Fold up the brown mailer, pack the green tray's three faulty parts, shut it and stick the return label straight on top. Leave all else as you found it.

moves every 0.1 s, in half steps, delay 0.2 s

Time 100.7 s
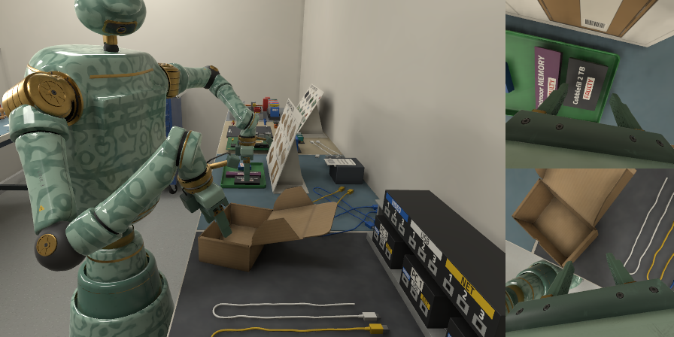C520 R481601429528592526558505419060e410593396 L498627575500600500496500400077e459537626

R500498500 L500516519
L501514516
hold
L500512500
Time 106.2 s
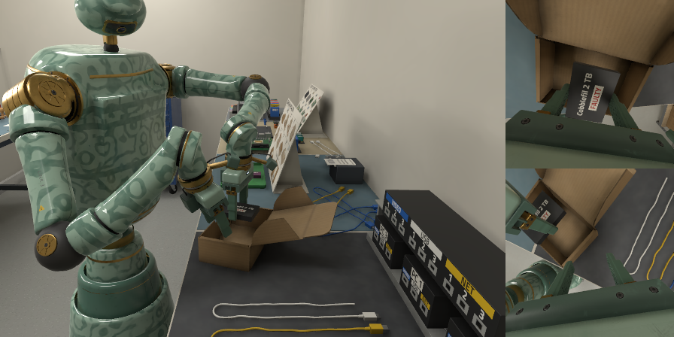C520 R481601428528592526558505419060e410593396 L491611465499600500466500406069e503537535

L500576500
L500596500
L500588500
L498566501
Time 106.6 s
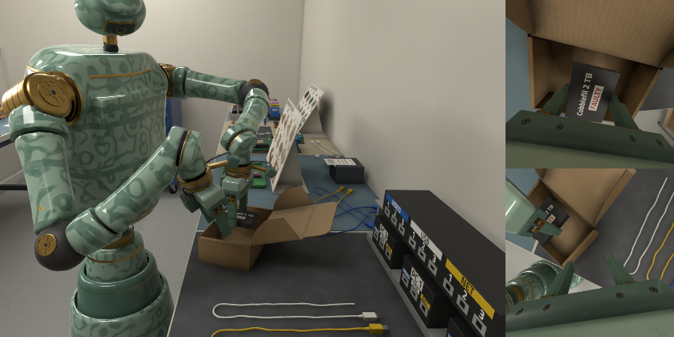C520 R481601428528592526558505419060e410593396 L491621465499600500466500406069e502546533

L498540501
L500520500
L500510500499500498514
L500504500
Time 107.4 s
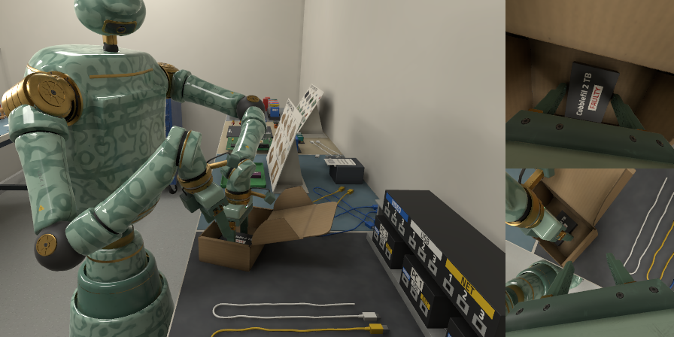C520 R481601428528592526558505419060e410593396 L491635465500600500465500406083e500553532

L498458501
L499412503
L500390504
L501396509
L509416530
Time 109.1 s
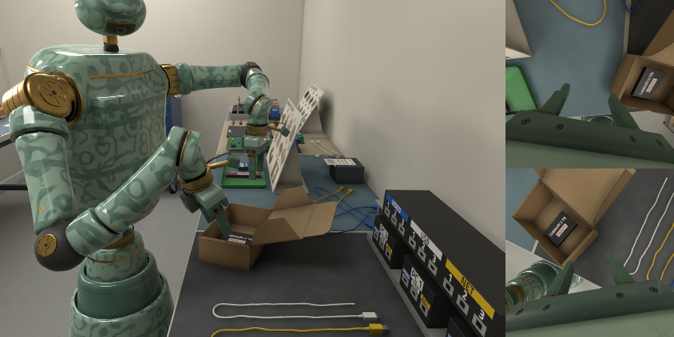C520 R481601428528592526558506419060e410593396 L505602518500600499469499405071e497531590

L483514606501488502494
L483516606500488500500
L484516608502488499500
L484514605503490501500
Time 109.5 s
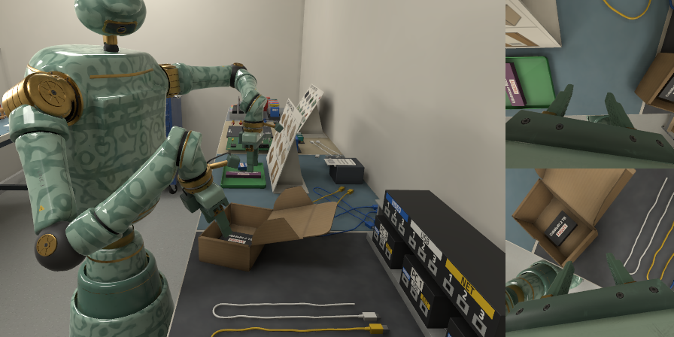C520 R481601428528592526558506419060e410593396 L502605541500600499477499403059e482534610

L483514603501490502500
L484516605500488500500
L484514605502488499500
L484514605502488499500
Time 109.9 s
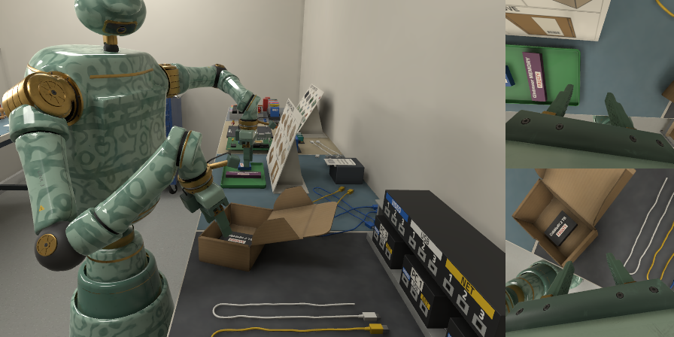C520 R481601428528592526558506419060e410593396 L498609563500600499485499401059e462535625

L485518602500488500500
L490532592501490502500e429504519
Re502502503 L492548581503492501500
L496568564
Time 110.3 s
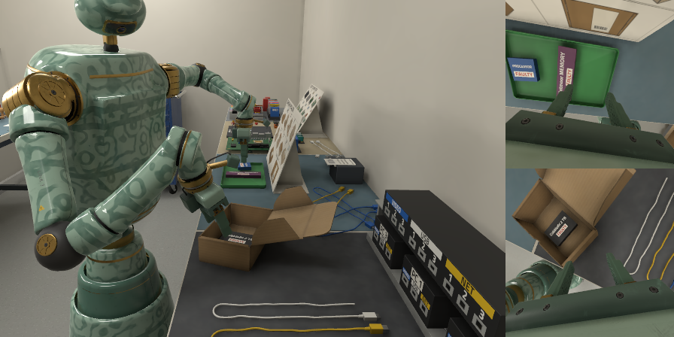C520 R481601429528592526558505419060e410593396 L495613585500600499493499400059e443535631

L499576550e501506502
L501554531500500500500
hold
hold
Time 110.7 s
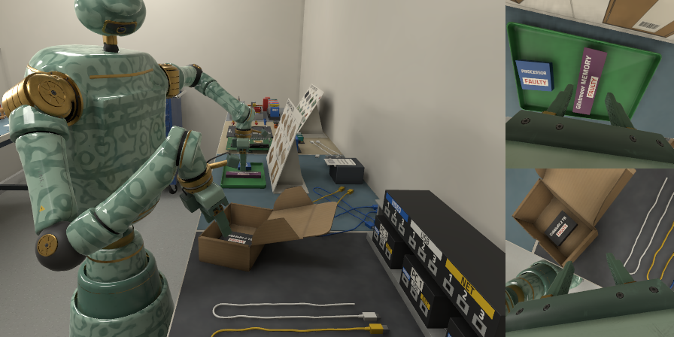C520 R481601429528592526558505419060e410593396 L494627596499600500495500400059e441537631

L499498498
hold
hold
hold
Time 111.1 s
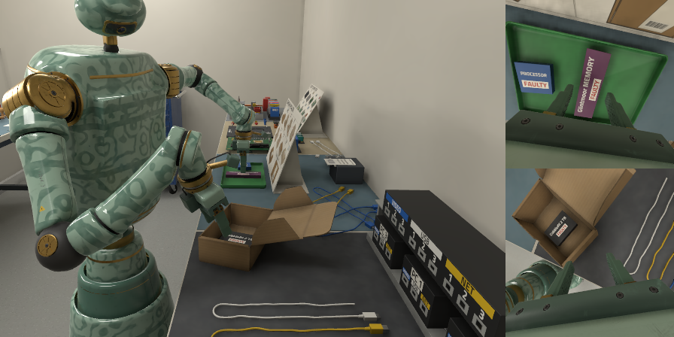C520 R481601428528592526558505419060e410593396 L494627596500600500495500400059e441537631

hold
L499498498
L500498496
hold
L500500500
hold
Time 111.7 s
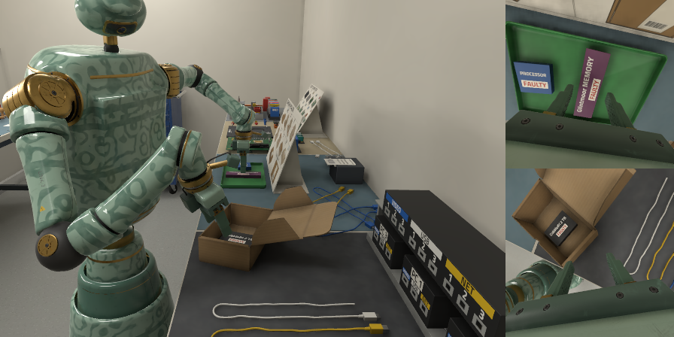C520 R481601429528592526558505419060e410593396 L494627596500600500495500400059e441537631

L498502501
L497508499
L496516500
L497522499
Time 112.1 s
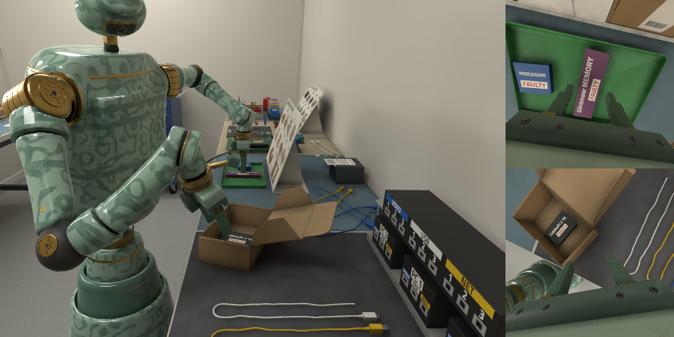C520 R481601428528592526558505419060e410593396 L494628596500600500495500400059e442537631

L499526498
L499524498
L498518501
hold
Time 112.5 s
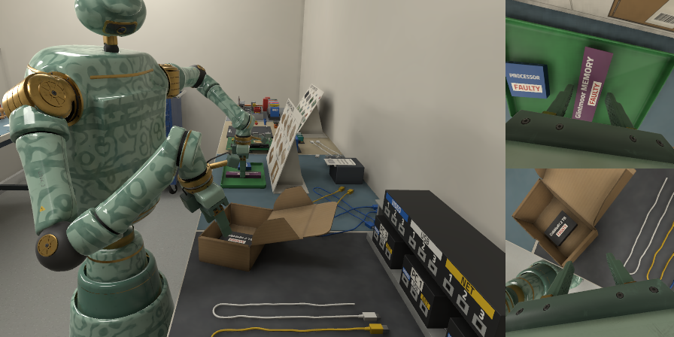C520 R481601429528592526558505419060e410593396 L494633596499600500495500400059e445537630

L500502500
hold
hold
L500500500499498498494
hold
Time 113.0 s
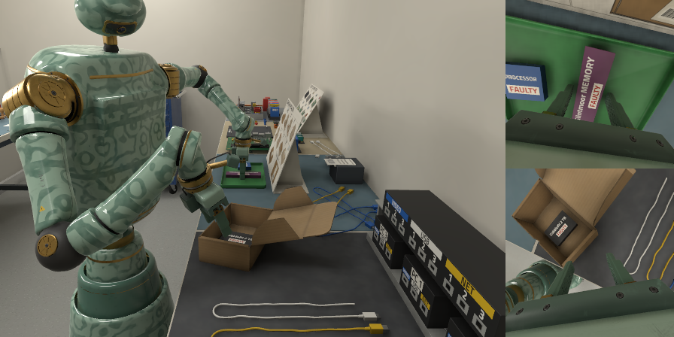C520 R481601428528592526558505419060e410593396 L494634596499600500495500400059e446537630

L500500500498500501494
hold
L500500500500500500494
hold
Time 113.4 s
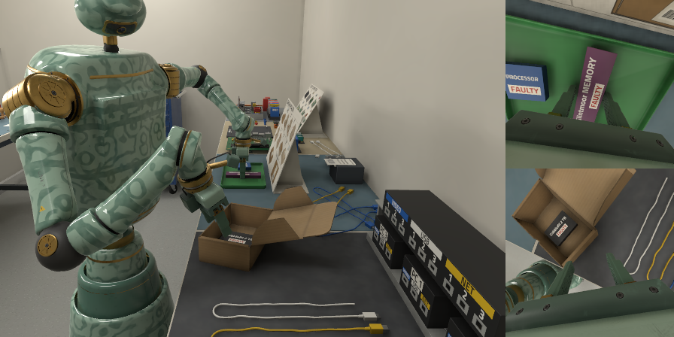C520 R481601428528592526558505419060e410593396 L494634596499600500496500400050e445537630

L499500498499500498494
hold
L500500500500500500494
hold
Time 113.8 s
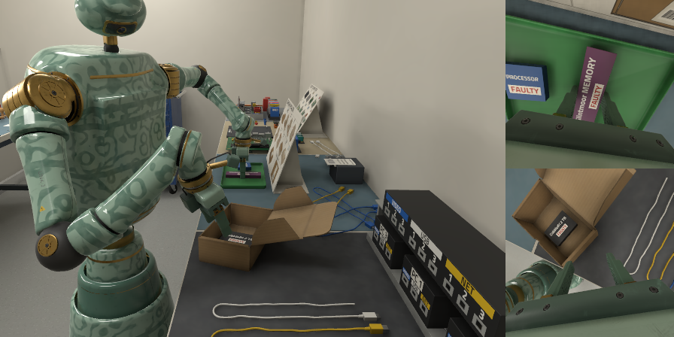C520 R481601429528592526558505419060e410593396 L494634596500600500495500400041e445537630

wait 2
L500490500
L500468500
L498444494
L499424484e468498506
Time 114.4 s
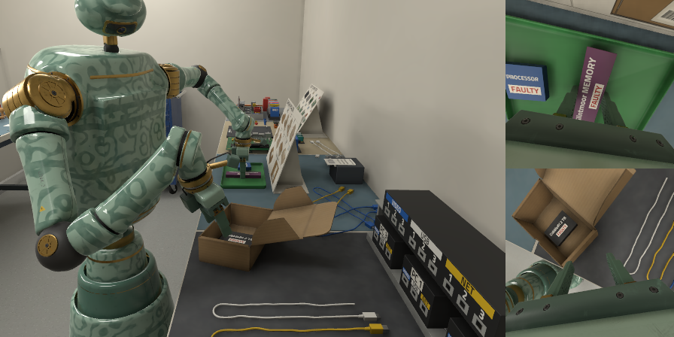C520 R481601429528592526558505419060e410593396 L494633596500600500495500400041e444536631

L504424462e491500501
L509442432e529500493
L511462410
L514474396
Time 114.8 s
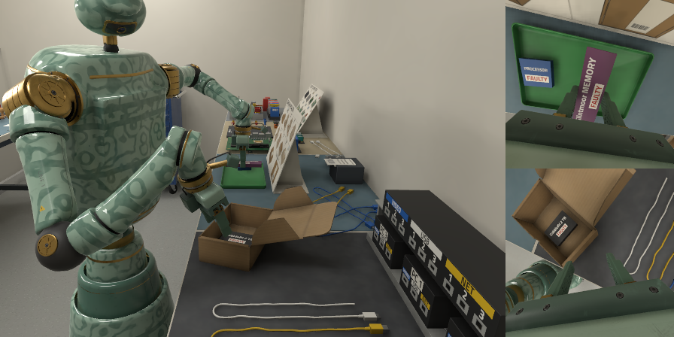C520 R481601429528592526558505419060e410593396 L495618590500600500496500400041e442536631

L514478389
L513480387
L514480389
L514480389e602492437
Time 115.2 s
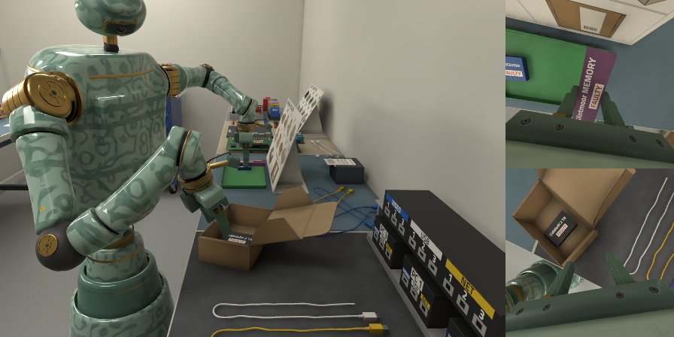C520 R481601428528592526558505419060e410593396 L498612568500600500496500400041e462536624

L514478389
L514478389500502500500
L514480392
L515478390
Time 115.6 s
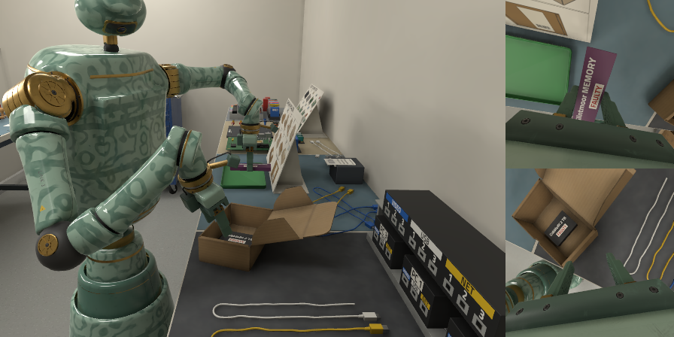C520 R481601428528592526558505419060e410593396 L501608544500600500496500400041e484534609

L514478392
L513480394498502501500
L509486411498510501500
L503490431497520499500
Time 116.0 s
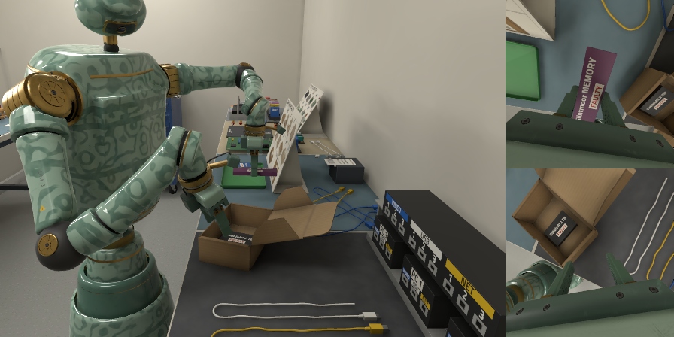C520 R481601428528592526558505419060e410593396 L504604520500600501495501400041e498531588

L499496453499528498500
L496500467499534498500
L493504474500538500500
L492504477500540500500
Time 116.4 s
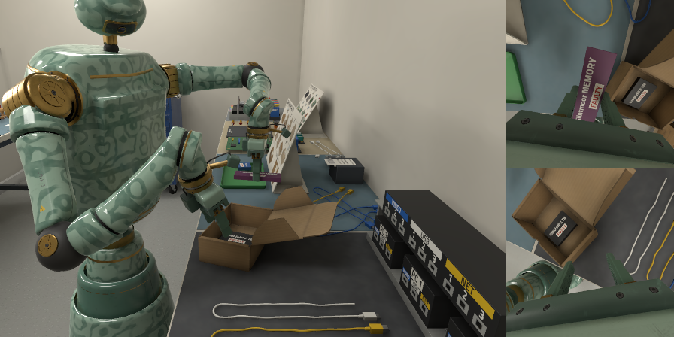C520 R481601428528592526558505419060e410593396 L505603507500600500479500402041e502531577

L492504477499540498500
L492504477499540498500
L490504478500540500500
L492502477500538500500
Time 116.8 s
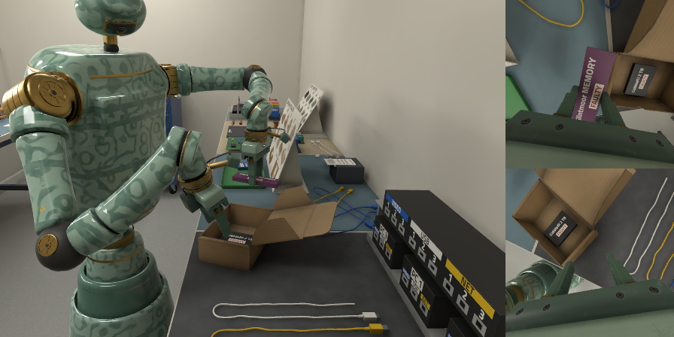C520 R481601428528592526558505419060e410593396 L504604501500600500452500412041e504533572

L492502477500538500500
L492504477500540500500
L489504476500540500500
L491504475499540498500
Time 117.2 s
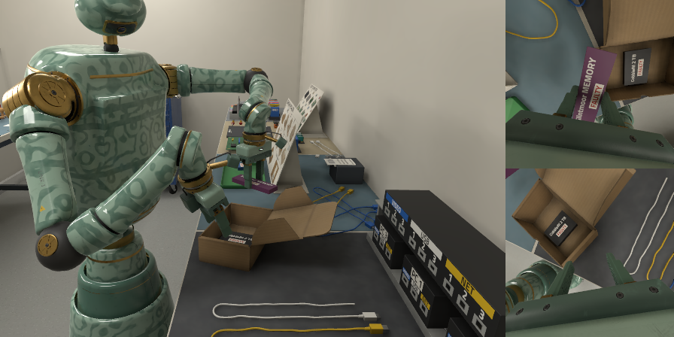C520 R481601428528592526558505419060e410593396 L502605496500600500429500430041e505536567

L491504475499540498500
L492504477500538500500
L492502477500538500500
L492502477500540500500
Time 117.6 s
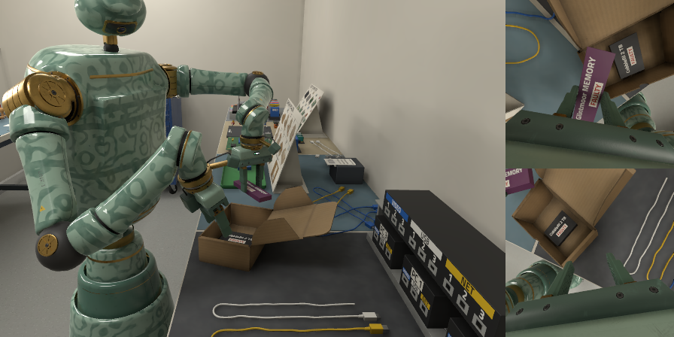C520 R481601428528592526558505419060e410593396 L500606491500600500411500454041e505538562

L489504476499540498500
L492504477499538498500
L492504477500538500500
L492504477500540500500
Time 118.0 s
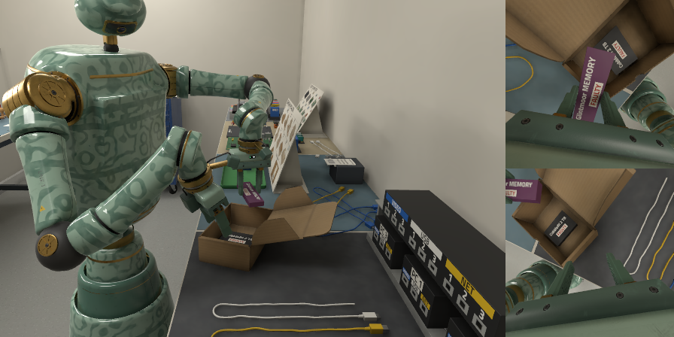C520 R481601428528592526558505419060e410593396 L498607486500600500402500482041e505540557

L491504475500540500500
L491502475499538498500
L490504473499536498500
L487506465500534500500
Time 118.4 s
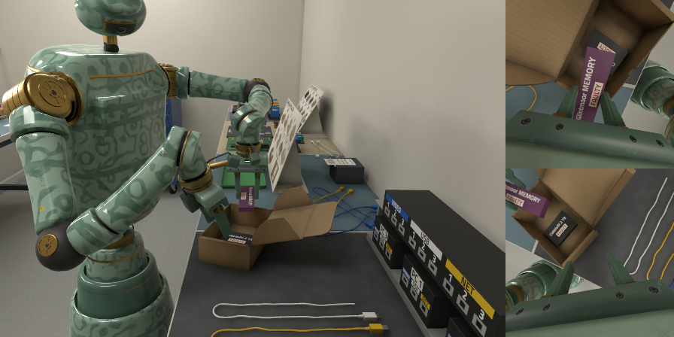C520 R481601428528592526558505419060e410593396 L497608480500600500401500511041e505543552

L481510448500526500500
L472512427500516500500
L475512435
L486506466497502499500
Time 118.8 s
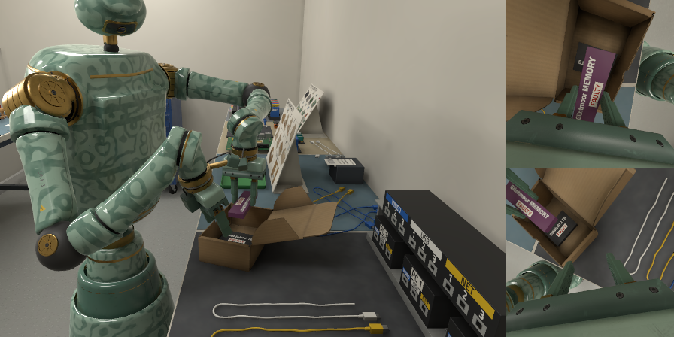C520 R481601429528592526558505419060e410593396 L494610471500600500405500532041e504545540

L496500493497500499500
L499498503
hold
hold
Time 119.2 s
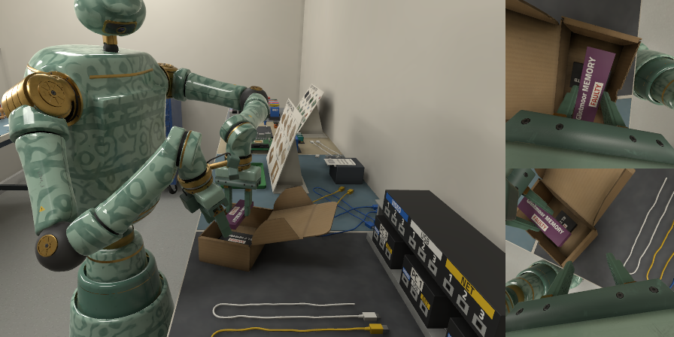C520 R481601429528592526558505419060e410593396 L491611465500600500406500534041e503546536

hold
L500530500
L500562500
L500576500
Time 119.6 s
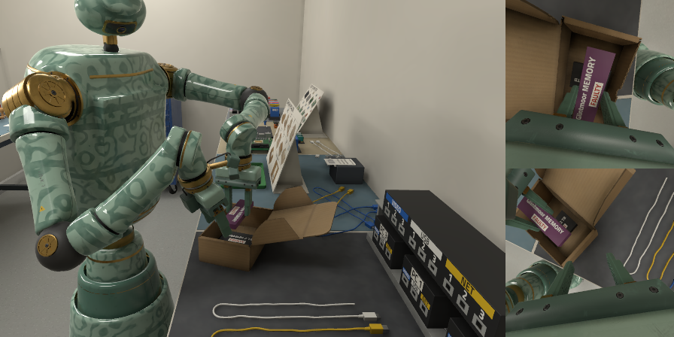C520 R481601428528592526558505419060e410593396 L491611464500600499406500534041e502548536

L500572500
L498556501
L498536501
L500518500
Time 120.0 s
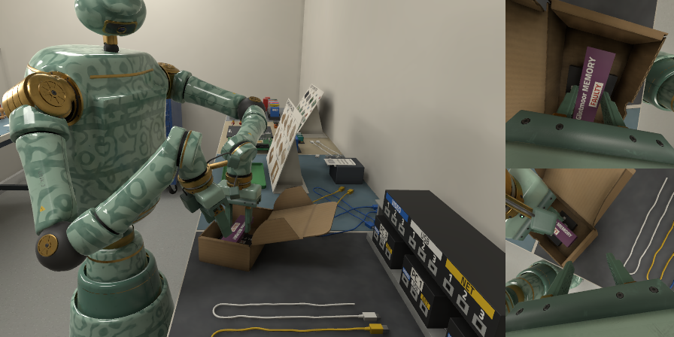C520 R481601428528592526558505419060e410593396 L491627464500600500406500534041e500558536

L500514500500500500514
hold
hold
hold
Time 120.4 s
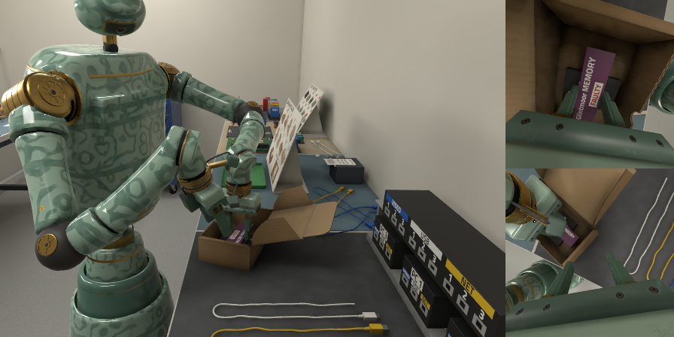C520 R481601429528592526558505419060e410593396 L491631465500600500406500534055e499559535

hold
hold
L500454500
L499408503
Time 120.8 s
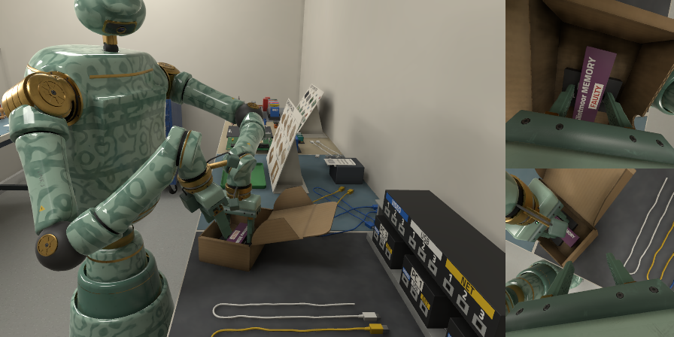C520 R481601429528592526558505419060e410593396 L491631464500600500406500534055e499559535

L502390511
L506402525
L517428553e518458555
L527454583
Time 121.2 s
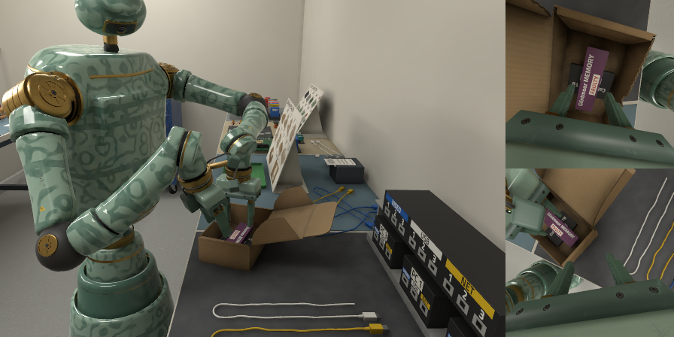C520 R481601428528592526558505419060e410593396 L492614466500600499406500534055e503547539

L533474603
L534478609
L534480609
L533482607503500501522
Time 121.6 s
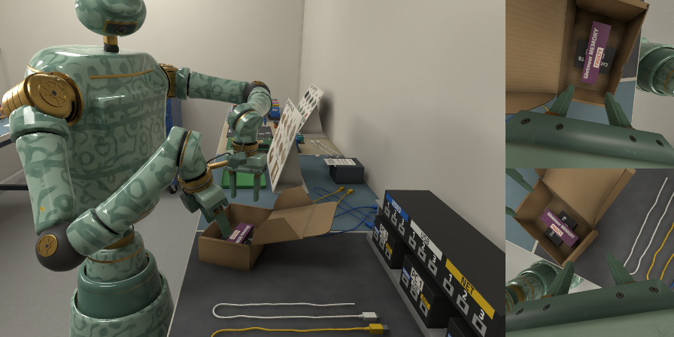C520 R481601428528592526558506419060e410593396 L498605483500600499406500534055e505543559

L530484609
L524488611500498500500
L511496614500494500500
L500504614502490499500
